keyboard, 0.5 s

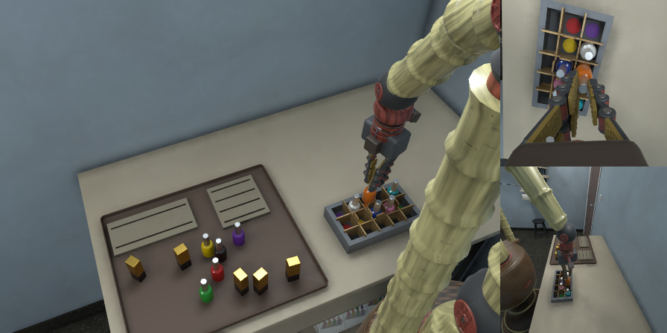R 266 878 702, -1 100 0, -60 0 80, 12. Base. Camera 1011, -3 76 65, 100 3 0

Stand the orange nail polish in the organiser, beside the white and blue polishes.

> f36 x4
